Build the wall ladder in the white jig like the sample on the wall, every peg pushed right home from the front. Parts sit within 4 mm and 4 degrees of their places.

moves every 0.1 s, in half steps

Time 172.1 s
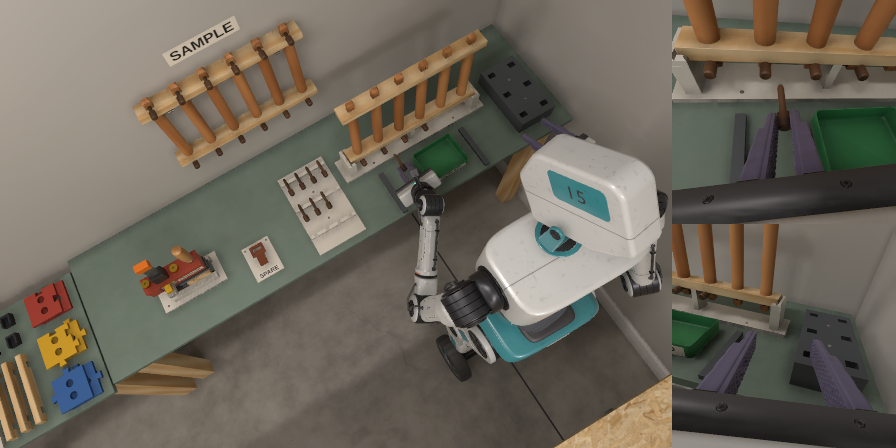C570 R610874449440526575578500563070e667871326 L512890430475562574584476548016e520879311

L600500554507502488500
L598500556508500486500
L600500557508500486500e555496543
L600500557507500488500e537490544
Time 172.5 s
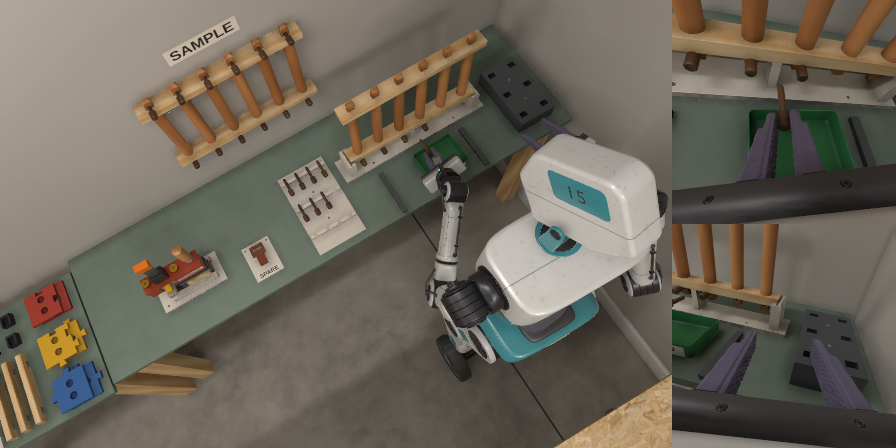C570 R610874449440526575578500563070e667871326 L531890441481561577582467547016e533879321

L598498556507500488500e514484551
L594500555507500488500e511482551
L578500560507502488500e522482550
L557500564506502489500e528480549
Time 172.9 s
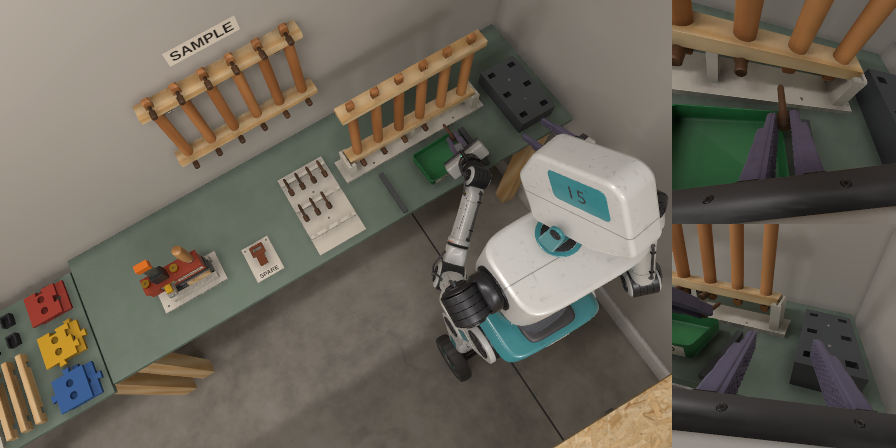C570 R610874449440526575578500563070e667871326 L552889456486558581578456545016e538875332

L522500553e514480541
L495498536
L487498517
L494500505
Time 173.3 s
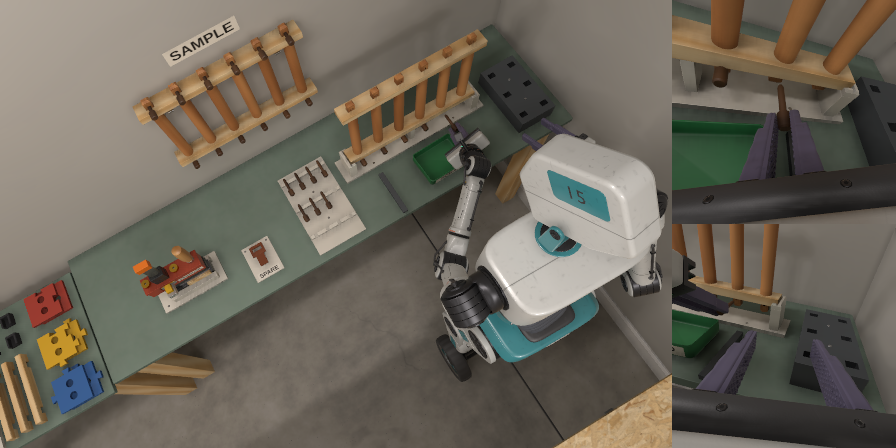C570 R610874449440526575578500563070e667871326 L553889462487557581577455544016e540872339

hold
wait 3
L498502499
hold
hold
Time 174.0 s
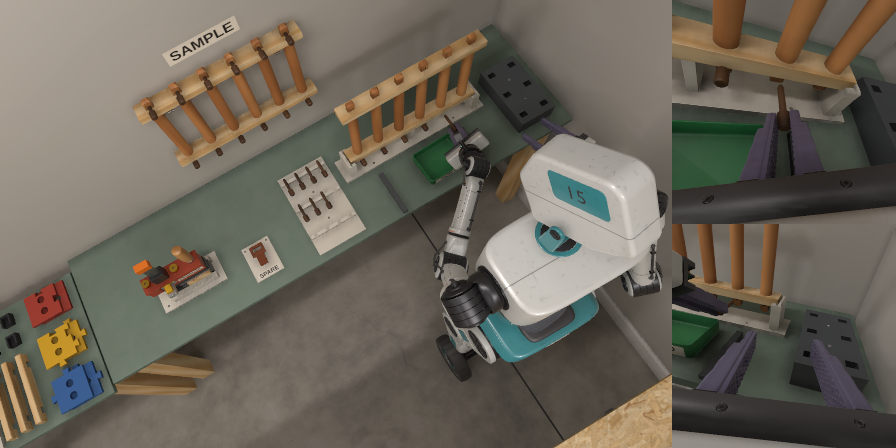C570 R610874449440526575578500563070e667871326 L553890462487557581578455544016e540872339

hold
L497498508
L491496515500502500500
L487496520
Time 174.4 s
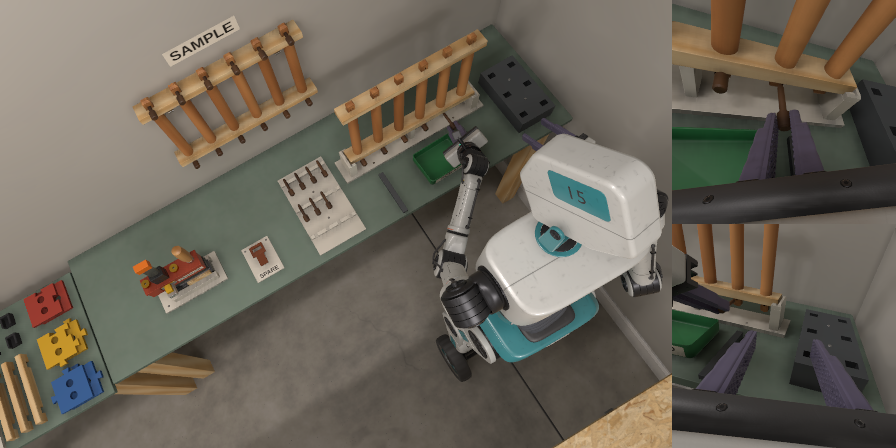C570 R610874449440526575578500563070e667871326 L551889464488557581578455544016e539871340

L486498522500502497500
L488498521
L491500518
L490500520
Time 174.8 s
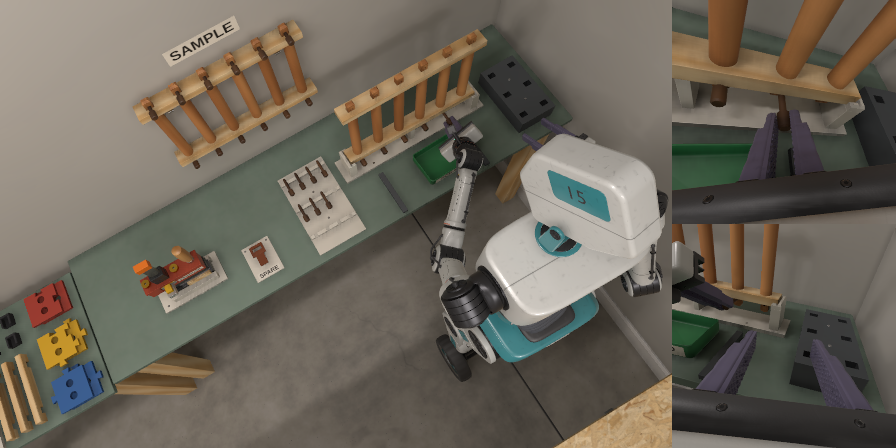C570 R610874449440526575578500563070e667871326 L549889469489558581578454543016e538869343

L487500523
L485500526
L482498529
L485500526
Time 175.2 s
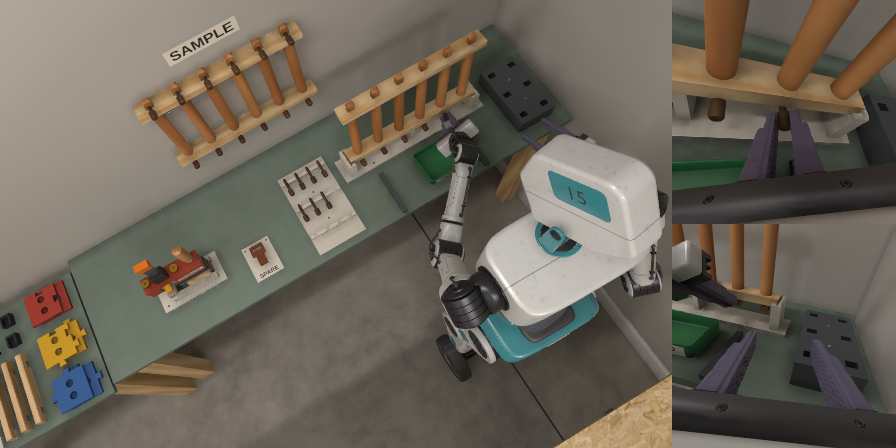C570 R610874449440526575578500563070e667871326 L546889473489558581578454543016e537867347

L488500521
L492500514
L493498509
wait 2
L496498505
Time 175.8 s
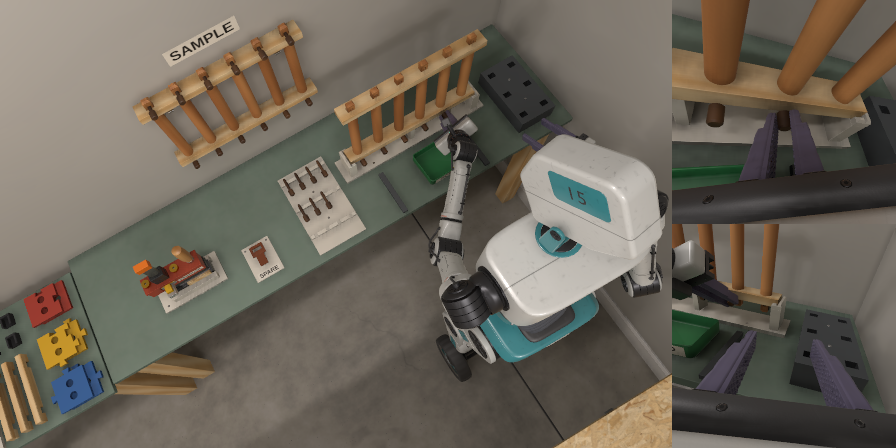C570 R610874449440526575578500563070e667871326 L546889474490558580578454543016e536866348

L498498499503500502510
L498498499503500502508
hold
hold
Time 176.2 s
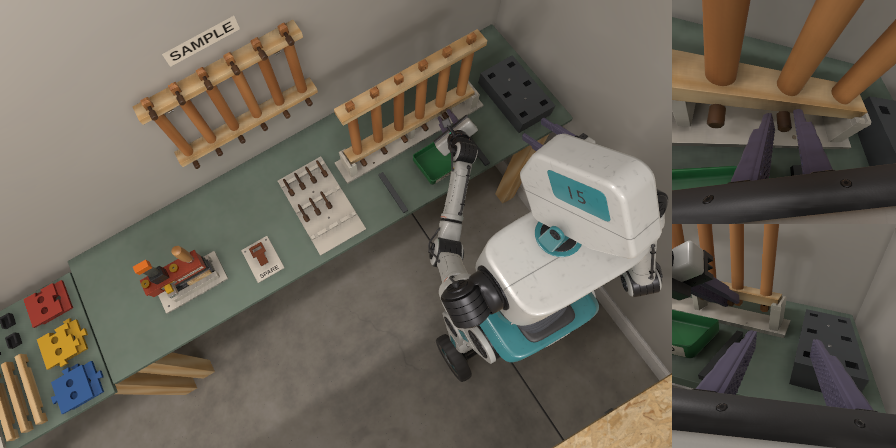C570 R610874449440526575578500563070e667871327 L546889474489557581578454543026e536866348

L501500498
hold
L502500497
L507500488
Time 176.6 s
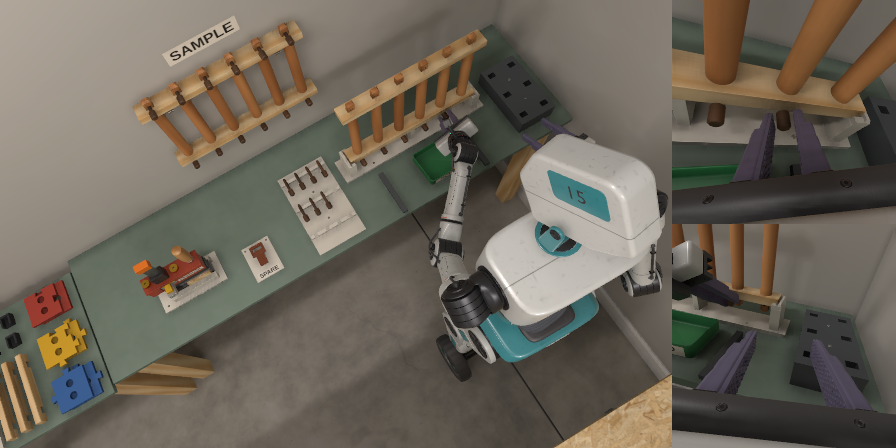C570 R610874449440526575578500563070e667871326 L546889473489557581578454543024e537866347

L512500474500500500508
L515498448499500502500e500524464
L509496429498500503500e494532449
L471498427495500506500e475530448
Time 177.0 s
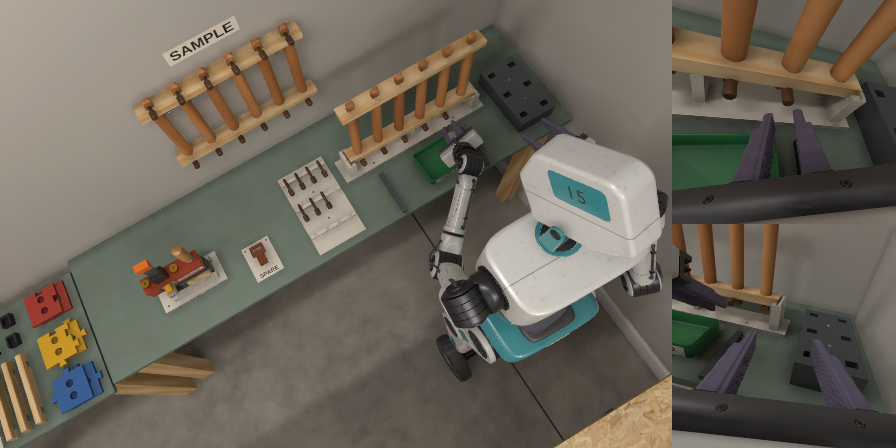C570 R610874449439526575578500563070e667871326 L548888461488558581579456543032e536871340

L431502436495500509500e455522450
L410502443494498511500e444516454
L407502443494498511500e440510456
L406502445494500511500
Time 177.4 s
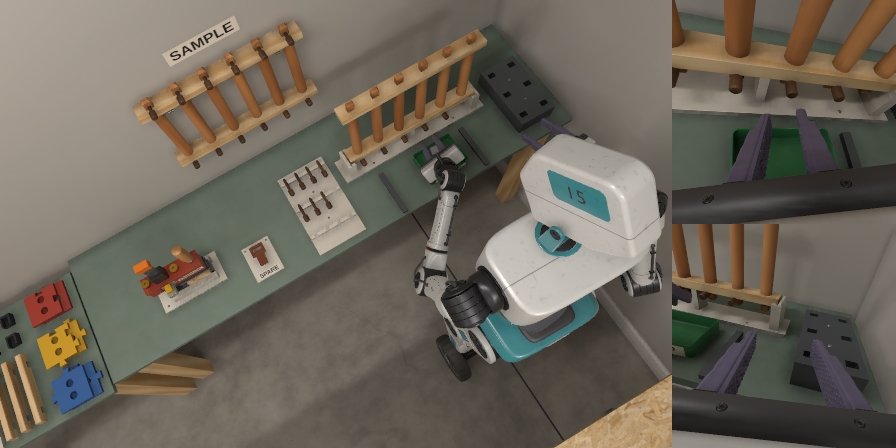C570 R610874449439526575578500563070e667871327 L529888448483560578582464545032e525875329

L406502445493500512500
L408502446493500512500
L408500446494500511500
L408500446494498511500
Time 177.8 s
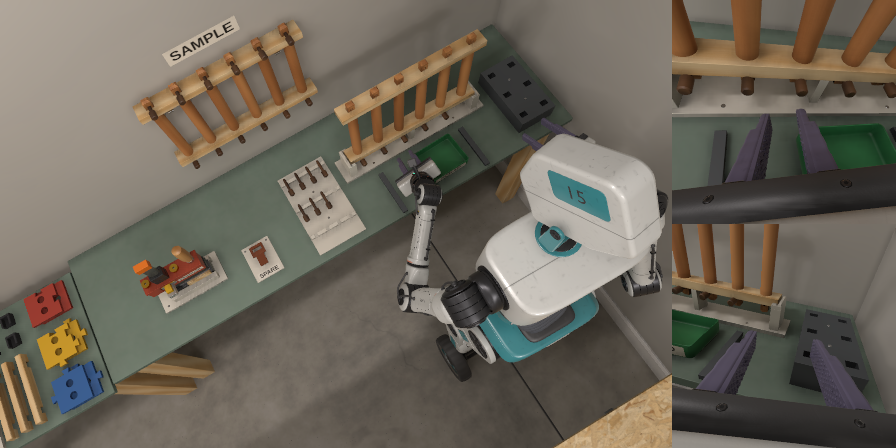C570 R610874449439526575578500563070e667871327 L508889436478562576584473546032e513875318

L409502445494498511500
L409500445494500511500
L406500445493500512500e440476446
L408502446493498512500e443472446
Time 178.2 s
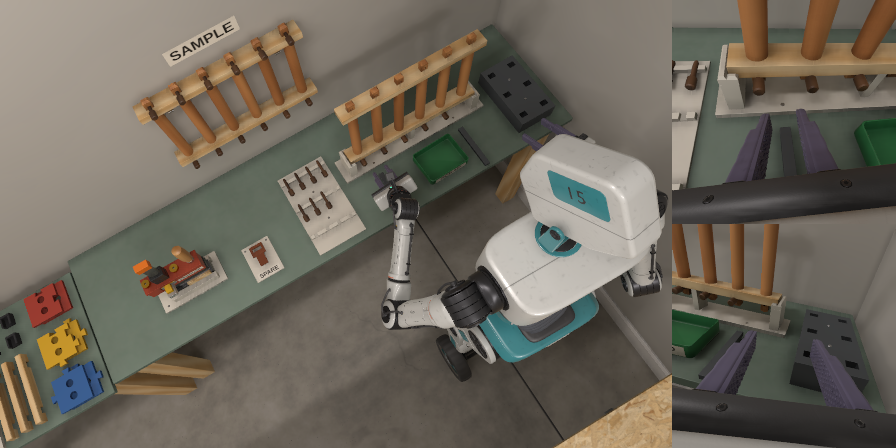C570 R610874449439526575578500563070e667871327 L488889424472563573586483548032e501872306

L409504445493498509500e453470443
L410508443493500509500
L410512443494500511500
L413520443495500509500
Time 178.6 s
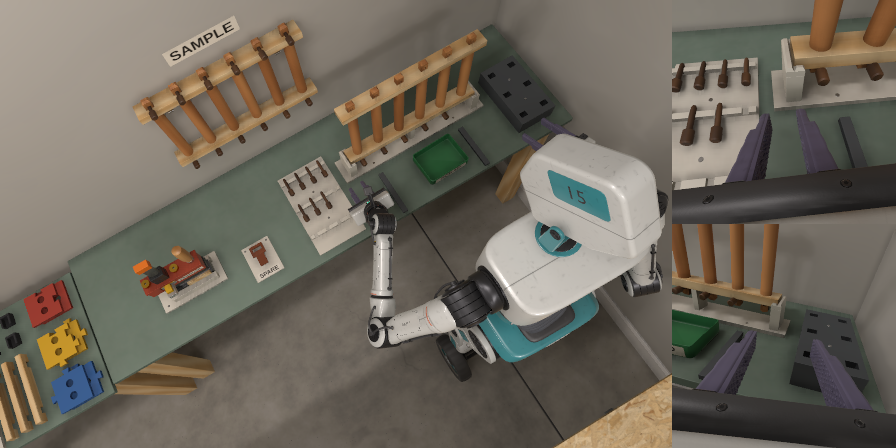C570 R610874449439526575578500563070e667871326 L471890413468564570587491548032e491865293

L416526442495498509500
L419528445495498509500
L428528449495500509500
L448520462
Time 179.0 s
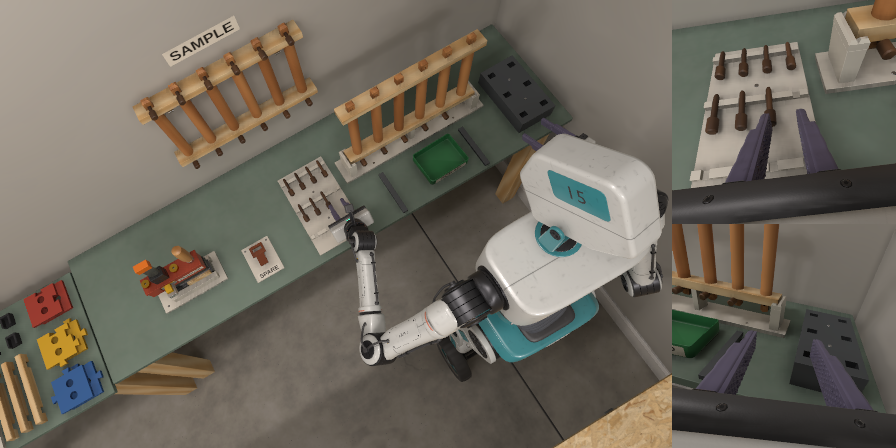C570 R610874449439526575578500563070e667871326 L452897400463564568587499549032e486857281

L467512477498498503500
L485506491
L497502498
hold
hold
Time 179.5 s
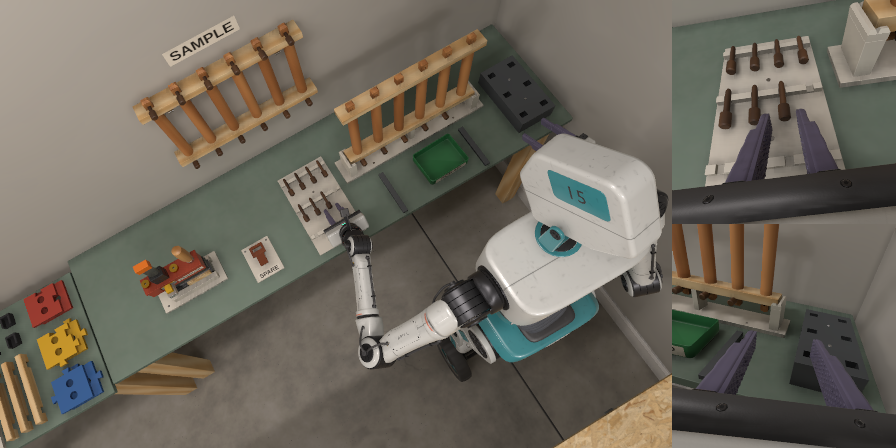C570 R610874449440526575578500563070e667871326 L449898398462564567587500549032e485856278

hold
hold
hold
L502498501
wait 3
L496506505
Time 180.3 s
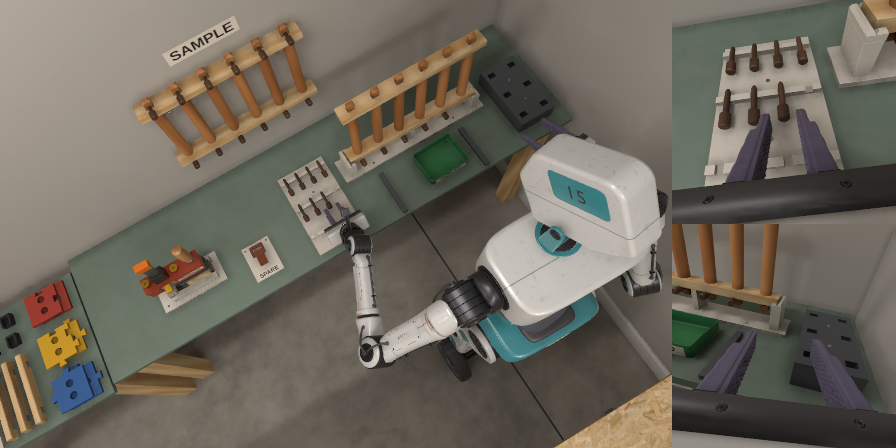C570 R610874449440526575578500563070e667871326 L449898398462564567587500549032e485856279

L493512512500502500500
L489518517
L488522519
L488518519
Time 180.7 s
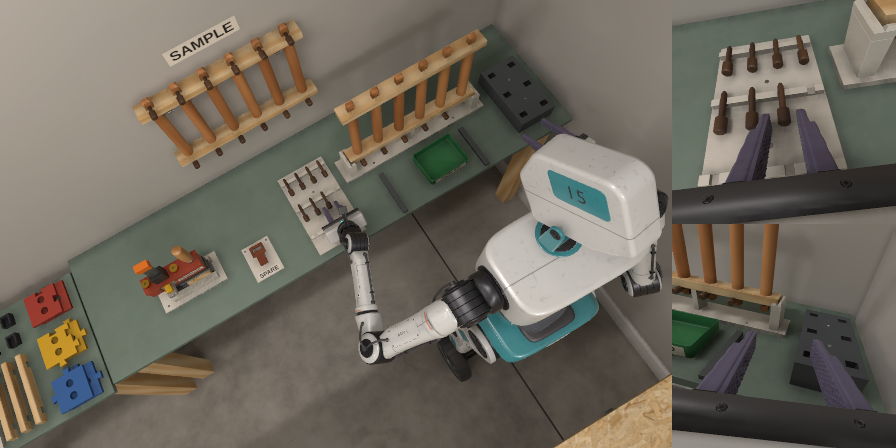C570 R610874449440526575578500563070e667871326 L447901401463564567587500549032e486857282

L492512514
L495506506
hold
hold
L500500500500500500468
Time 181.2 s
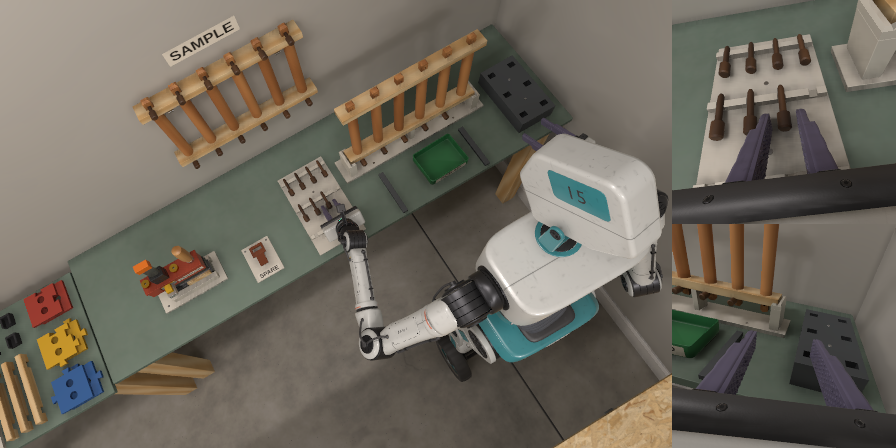C570 R610874449440526575578500563070e667871326 L446903403463564567587500549032e486858284

hold
hold
hold
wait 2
L500496500
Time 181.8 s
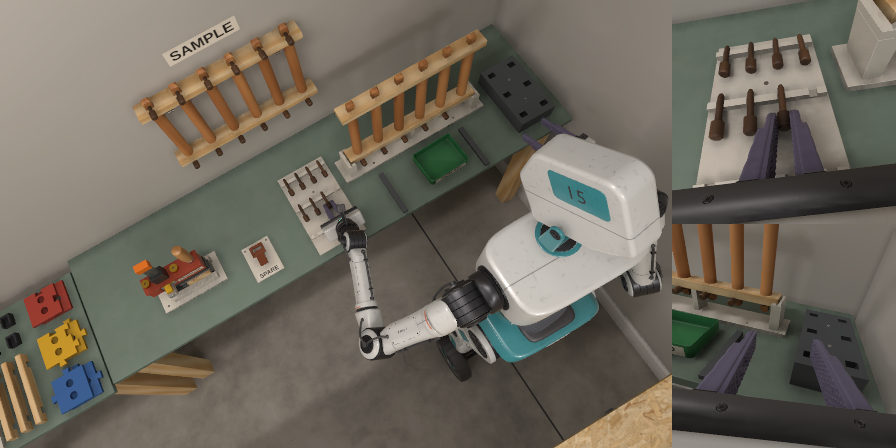C570 R610874449440526575578500563070e667871326 L446903403463564567587500549016e486858284

L500486500
L504470498
L519452485
L540442475
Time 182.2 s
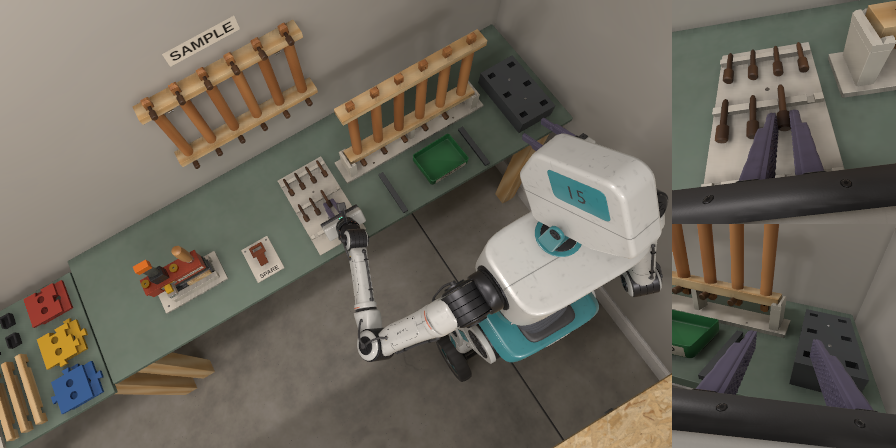C570 R610874449440526575578500563070e667871326 L448896402463564567587500549016e484856282

L567454489501500496500
L587474512505500491500e514518505
L597490535506500489500
L597496547507500488500
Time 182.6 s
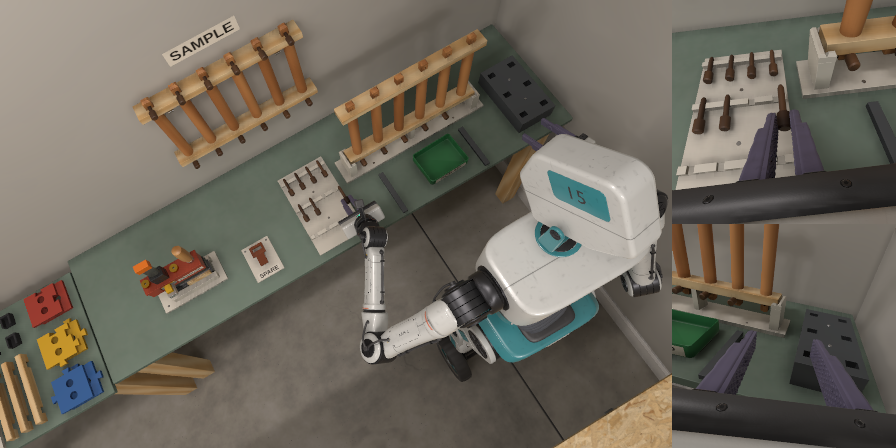C570 R610874449439526575578500563070e667871326 L462890402465564568587495549016e487860283

L598500553507500488500
L597502555507502488500
L597500555508502486500
L598500553508500486500
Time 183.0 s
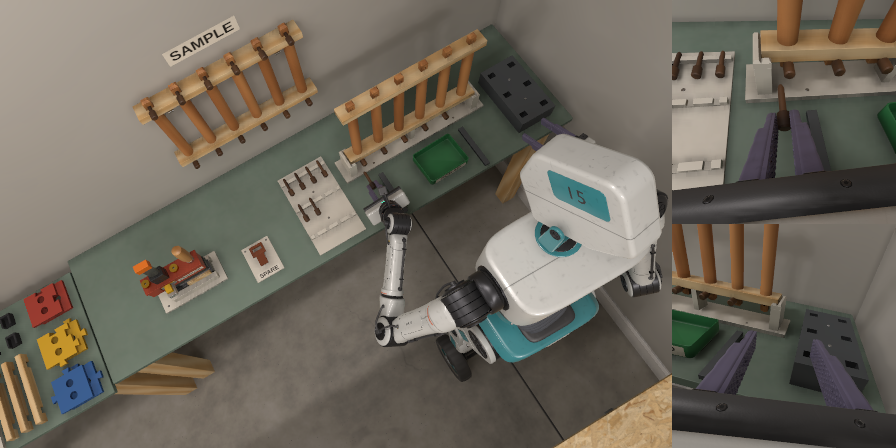C570 R610874449440526575578500563070e667871326 L486890415472563572586483548016e497870295

L598500553507500488500
L597500555507502488500
L595500553507502488500e552520553
L596500552507500488500e555516550
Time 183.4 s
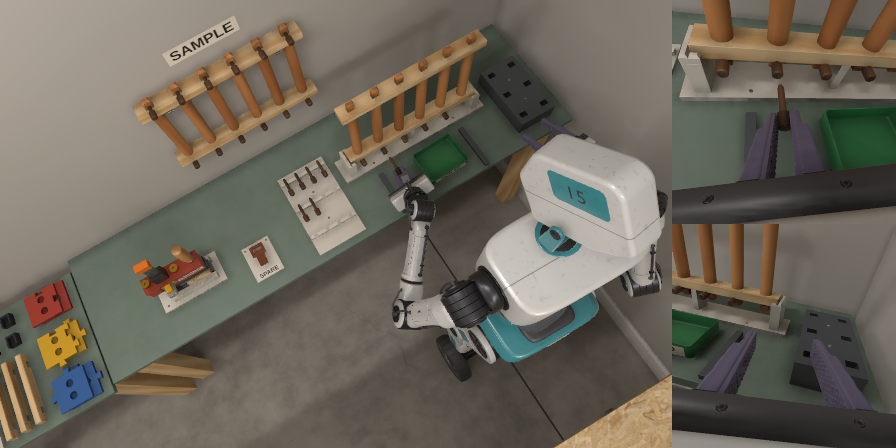C570 R610874449440526575578500563070e667871326 L508890427478562576584473547016e510876308

L596500552508500486500e559514548
L595500553508500486500e562510548
L595500553507500488500e560506547
L596498552507500488500
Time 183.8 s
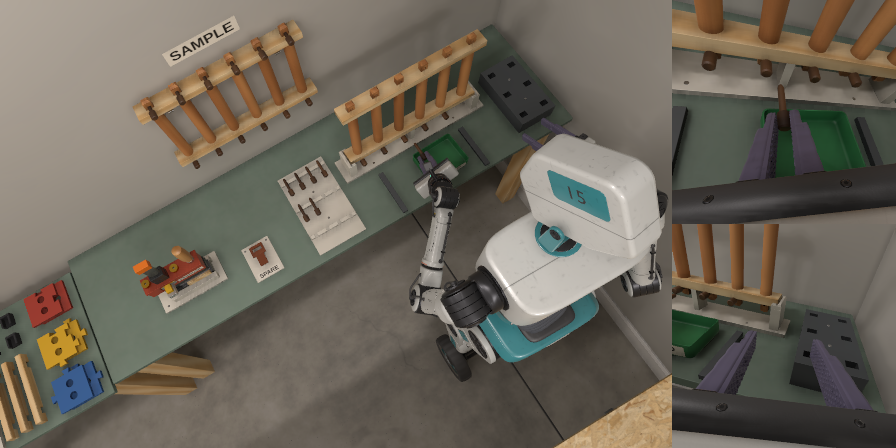C570 R610874449440526575578500563070e667871326 L526890437483560578581463545016e523878318

L596498552507500488500
L596500552507500488500
L596500552507502488500e541488545
L596498552508502486500e526482548
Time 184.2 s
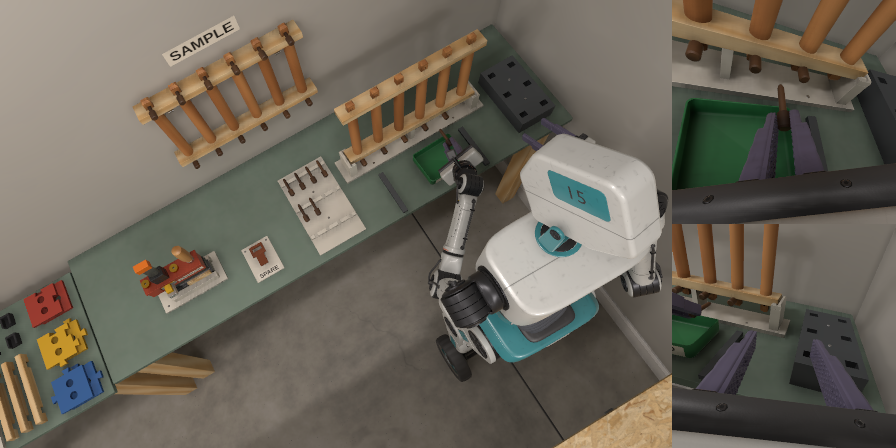C570 R610874449440526575578500563070e667871326 L550889451489557582577452543016e536877328

L595498553508500486500e524478551
L592500554507500488500e513472558
L573500559506502489500e506468561
L546500561505502491500e514468554
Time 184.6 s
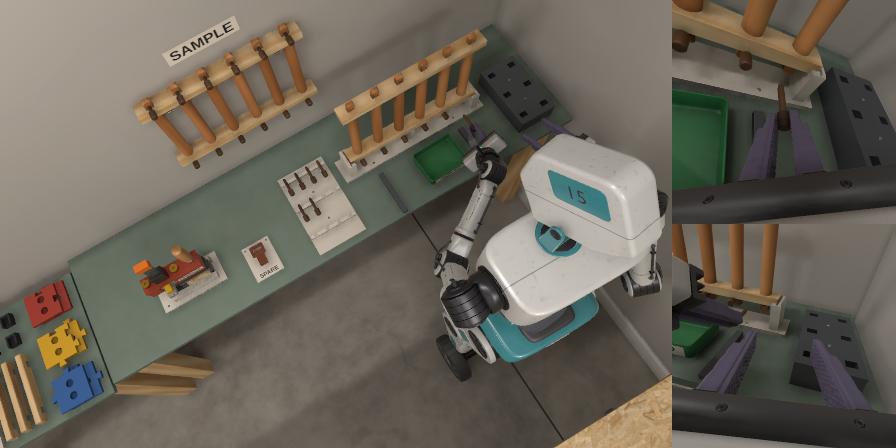C570 R610874449440526575578500563070e667871326 L569889463494553585572443540016e540871341

L516500551e511474539
L493498535e499484524
L488500516e494492511
Le496498502
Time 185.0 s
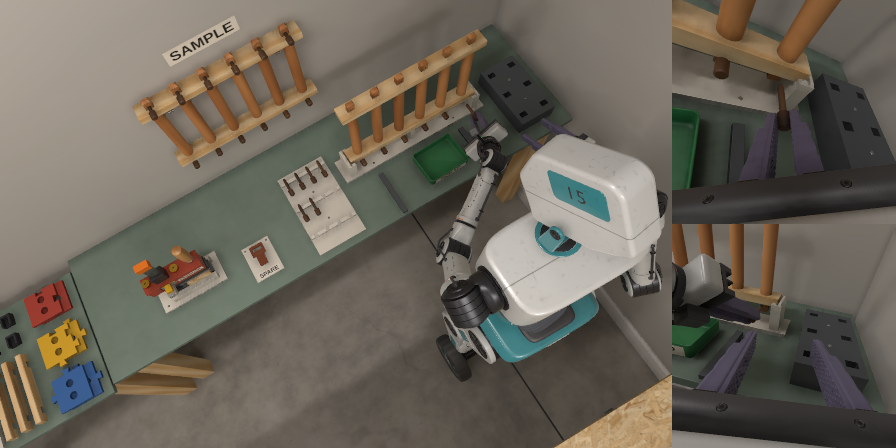C570 R610874449440526575578500563070e667871326 L571889471496552585571441539016e541867347

hold
hold
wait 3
L497502500
hold
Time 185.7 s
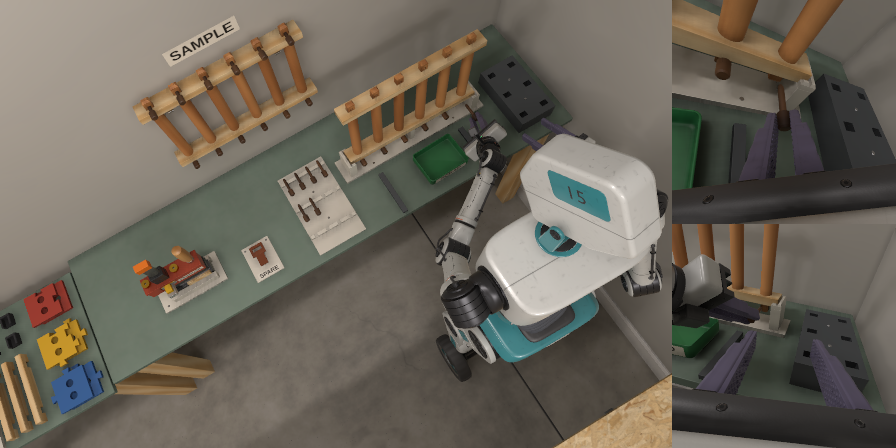C570 R610874449440526575578500563070e667871326 L570889471496552585571442540016e541867347

L500500500
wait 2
L500500500501500498500e486496505
Le463488515
Le450480525
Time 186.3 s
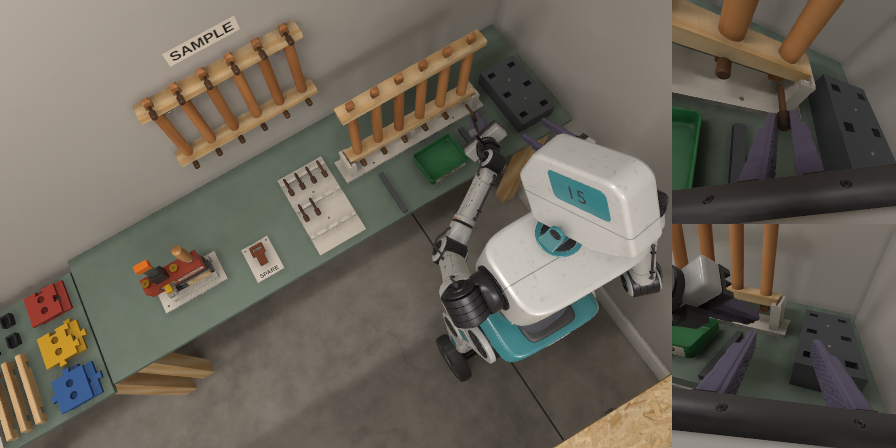C570 R610874449440526575578500563070e667871326 L570889471496552586571441539016e538866348

L500500500e447474530
Le450468532
Le454464530
Le458460531
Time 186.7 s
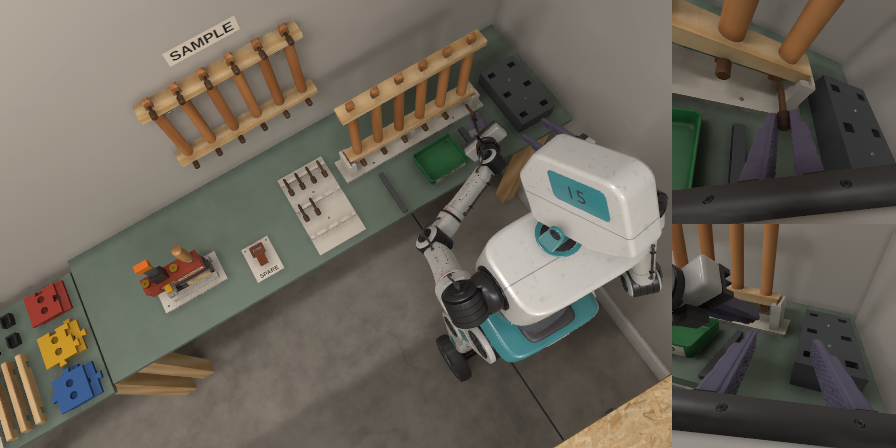C570 R610874449440526575578500563070e667871326 L570889471496551586571441539016e527859354

L496502505e473468525
L492500514e491480515
L490498523498500499500
L489498527
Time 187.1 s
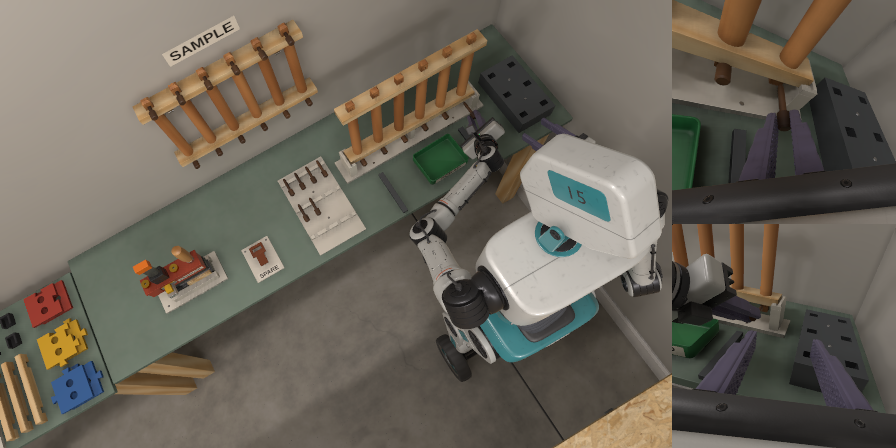C570 R610874449440526575578500563070e667871326 L569889474496552585570441539016e524854358

L488500526
L488500521e497484513
L488500519e496482515
L487498520
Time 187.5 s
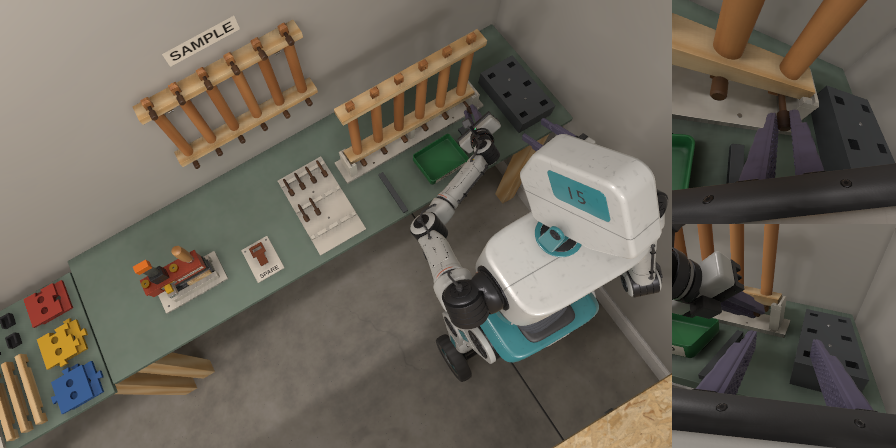C570 R610874449440526575578500563070e667871326 L567889479496552585570441540016e524851361

L485498526
L481500531
L481500531
L485500526
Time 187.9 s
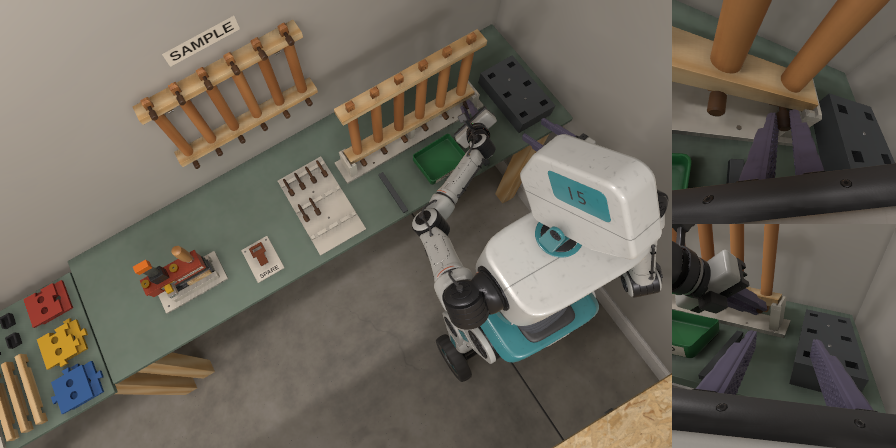C570 R610874449440526575578500563070e667871326 L564889483496553585570441540016e525848363

L489498517
L491498511
hold
hold
R491492508502500501478 L495498506
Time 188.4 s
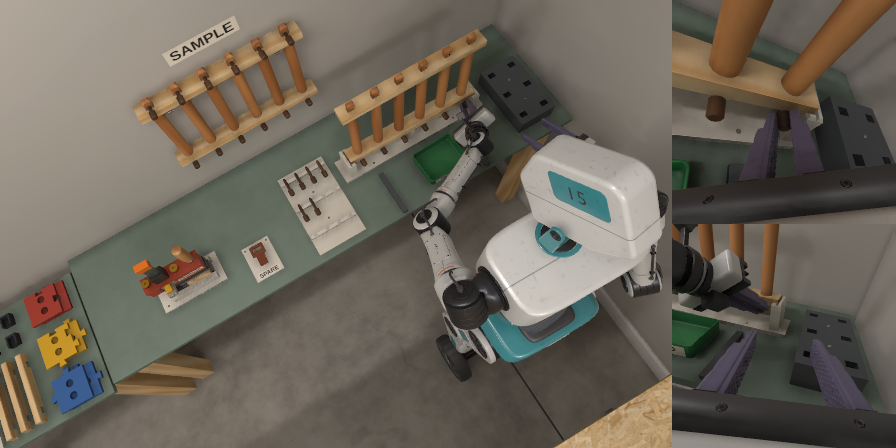C570 R610874449440526575578500563070e667871326 L564889484497553585570441540016e526848364

R478480516503500502500 L497498500502498501510
R460464529505502504500 L497498500502498501508
R444446540508502506500 L500498497
R433436547509502507500e437534565 L507498488
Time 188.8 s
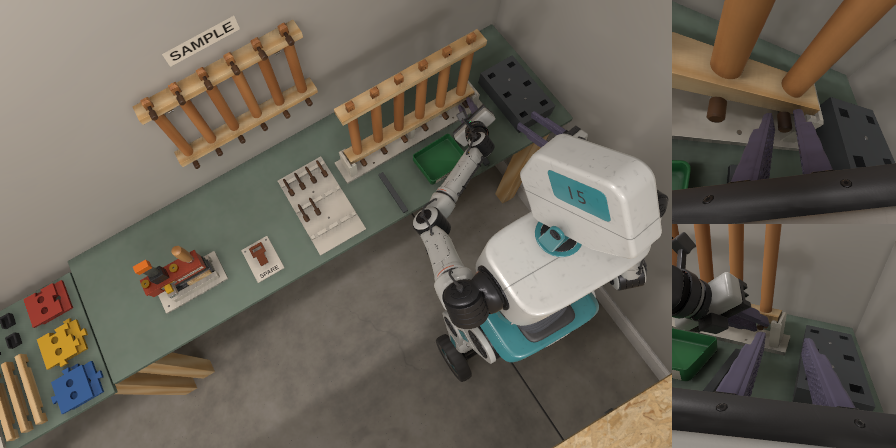C570 R602866455439521577578500562048e658876334 L563889484496553585570441540024e526848364

R431434550509502507500e441528573 L515500471500500500508
R431432550509502507500e447522578 L513498444
R429432549509502507500e453516580 L503498424499500504500e456528466
R429432549511502509500e459510582 L465500425497500508500e435518463
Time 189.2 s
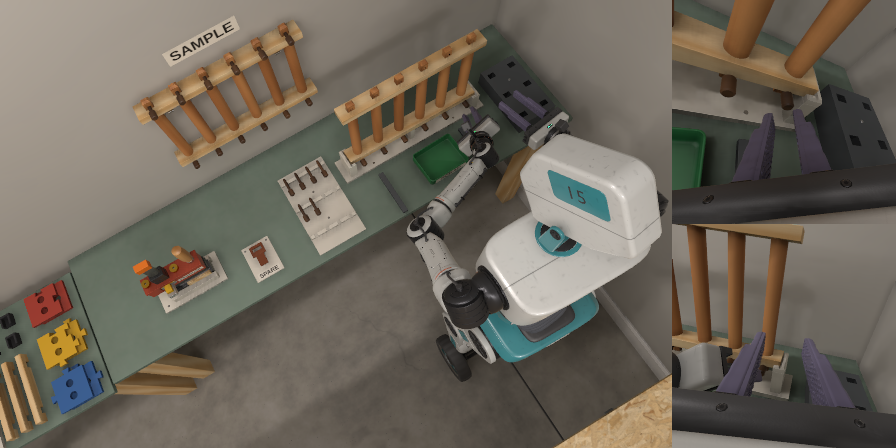C570 R587851466440512579579500561048e646881351 L566888473495553585571442540024e520853358

R429434549511502509500e451502576 L425502437494500511500e421508459
R433436547509502507500e455496574 L406502442493500512500e419500455
R438440541508502506500e454492566 L403502443492500514500e420494453
R457456530506500505500e461492543 L403502443492500514500e422490450
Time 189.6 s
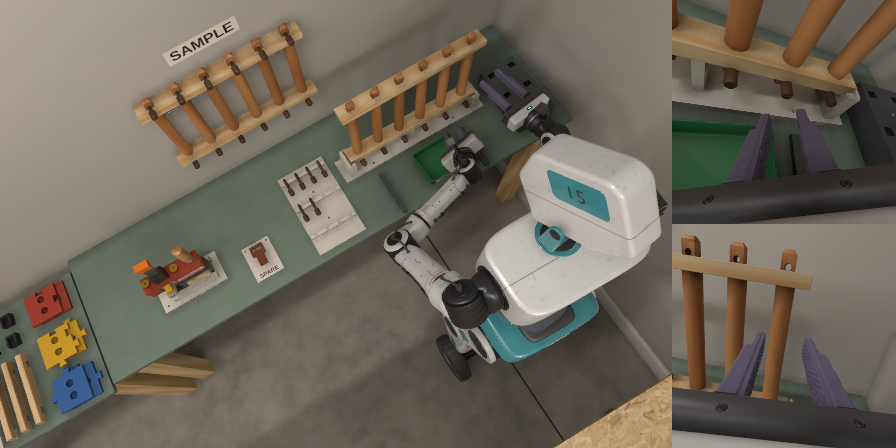C570 R572837477441503580580500559048e636881367 L548889459491556582576450542032e503853349

R473474519505500504500e481494528 L400502443493500512500e425486447
R488488509e498498516 L400502443493500512500e429482445
L402502444493500512500e434478441
L404502444493500512500e440474441
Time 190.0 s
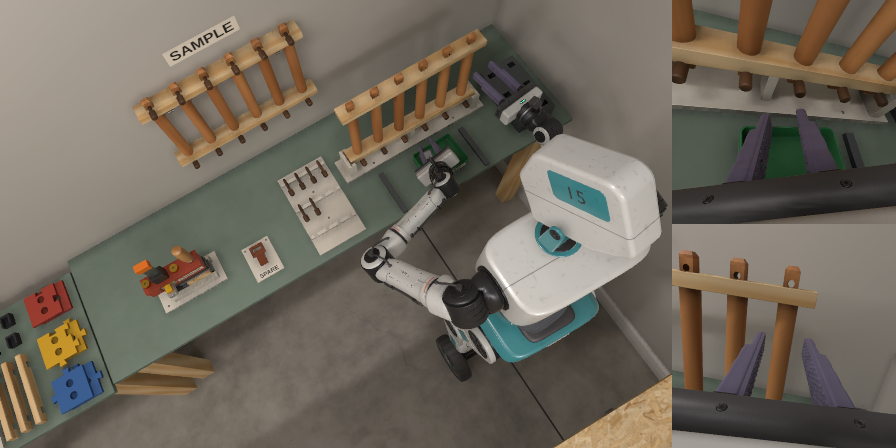C570 R568834479441500581581500559048e634880371 L526889446486559579580460544032e487850336

L404502444493498512500e444472439
L404502444493498512500e448470437
L404502444493500512500e452466435
L403502443492500514500e457464431
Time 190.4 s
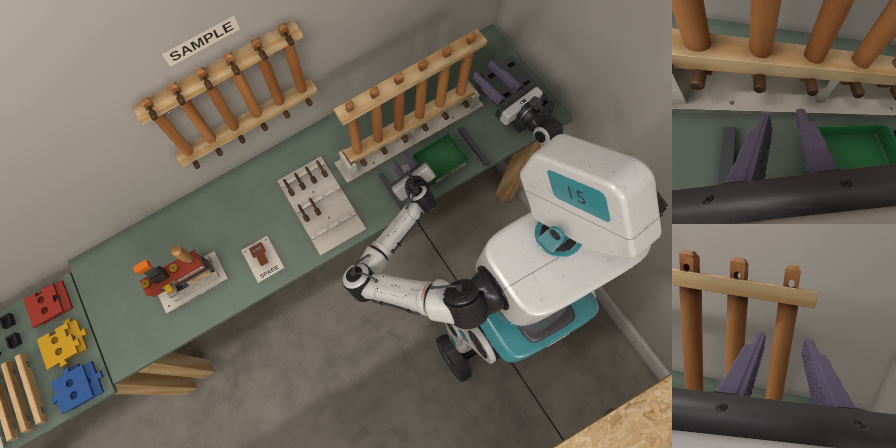C570 R568834479441500580580500559048e634880371 L505890434480561576583470547032e475843322

L403502443492500514500e463462433
L404502444493500512500e469460433
L404504444493500512500e474462432
L406506442493498512500e479460433
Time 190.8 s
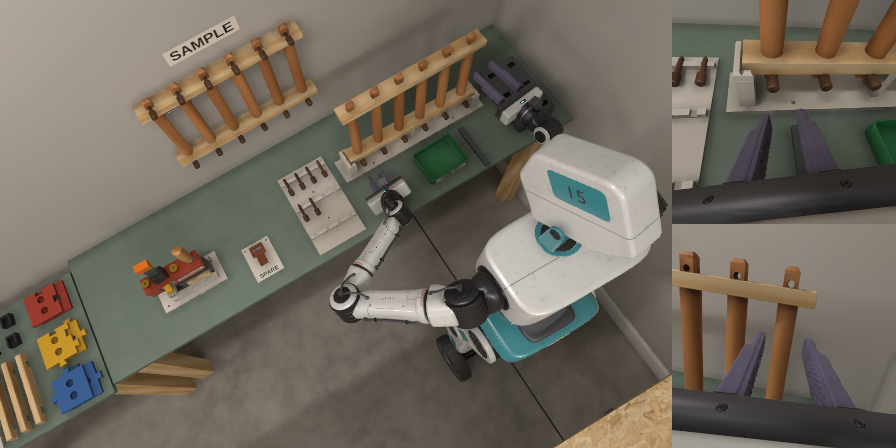C570 R568834479441500580580500559048e634880371 L484890421474563573586481548032e468834306

L406508442494498511500
L406512442494500511500
L405516439493500509500
L408520439493500509500
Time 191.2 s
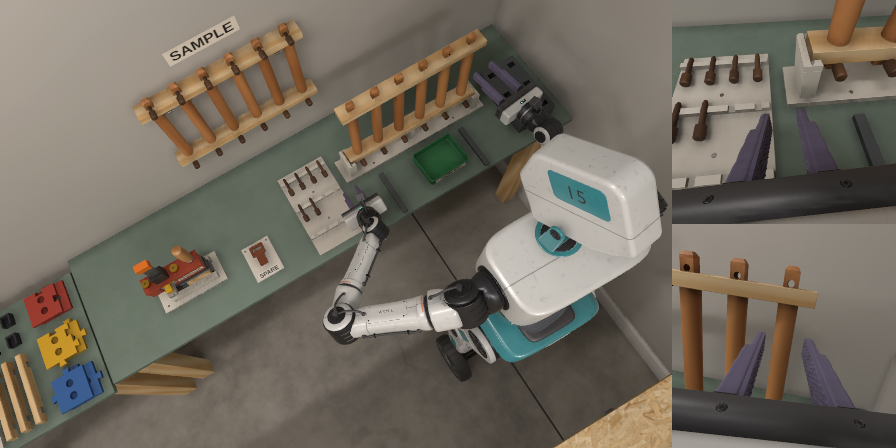C570 R568834479441500580580500559048e634880371 L463893408468564570587490549032e465826292

L410522440495500509500
L414522441495500509500
L422520447497498508500
L444516462496498505500
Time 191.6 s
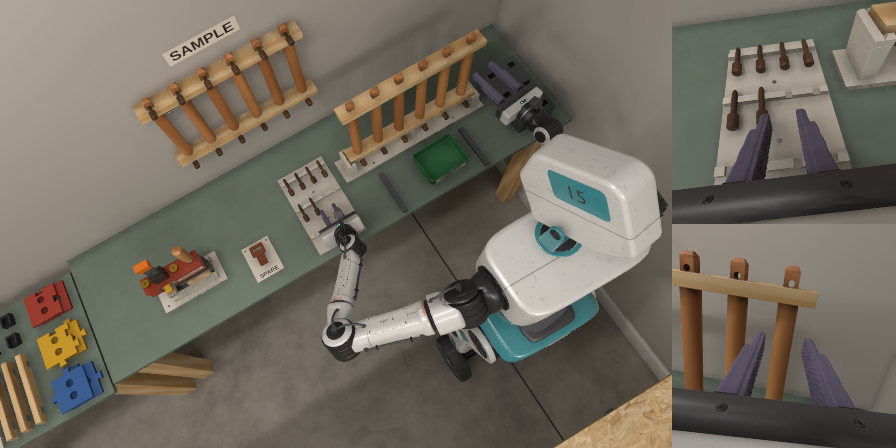C570 R568834479441500580580500559048e634880371 L444897396464564568587497549032e465821282

L464510477498500503500
L481504488
hold
hold
